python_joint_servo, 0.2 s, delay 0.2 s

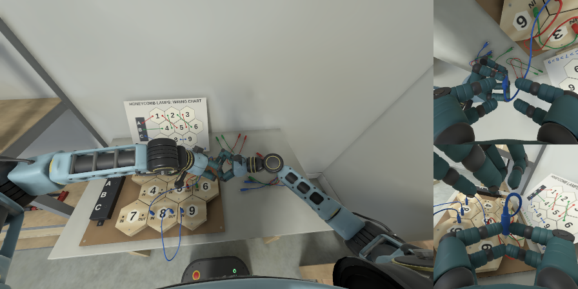R joints 12 38 -33 107 97 -45 8, 455 -25 183, 25 92 -30, 94 -15 30, 6, tips 19 -11 108, 19 11 108, -19 6 107, -19 -6 107. L joints 78 42 -90 127 -125 58 137, 430 -8 231, 37 -49 -79, 71 70 -9, 24, tips 19 20 109, 19 -20 109, -19 -20 109, -19 20 109. Torso joints 775. Base. Head -5 48. Camera 132 -7 673, 67 -6 -74, -9 -100 0
right.servo_j([0.216, 0.663, -0.571, 1.865, 1.697, -0.779, 0.146])
right.gripper.move(0.006)
right.move_thumb(0.019, -0.011, 0.108)
right.move_index(0.019, 0.011, 0.108)
right.move_middle(-0.019, 0.006, 0.107)
right.move_ring(-0.019, -0.006, 0.107)
left.servo_j([1.361, 0.739, -1.566, 2.209, -2.173, 1.005, 2.398])
left.gripper.move(0.024)
left.move_thumb(0.019, 0.020, 0.109)
left.move_index(0.019, -0.020, 0.109)
left.move_middle(-0.019, -0.020, 0.109)
left.move_ring(-0.019, 0.020, 0.109)
torso.move(0.775)
base.move(0.000, 0.000, 0.000)
head.move(-0.087, 0.837)

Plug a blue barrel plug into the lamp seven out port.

right.gripper.move(0.000)
right.move_thumb(0.018, -0.008, 0.106)
right.move_index(0.019, 0.005, 0.104)
right.move_middle(-0.019, 0.001, 0.104)
right.move_ring(-0.019, -0.001, 0.104)
left.servo_j([1.320, 0.684, -1.592, 2.161, -2.252, 1.003, 2.419])
left.gripper.move(0.023)
left.move_index(0.019, -0.019, 0.109)
left.move_middle(-0.019, -0.019, 0.109)
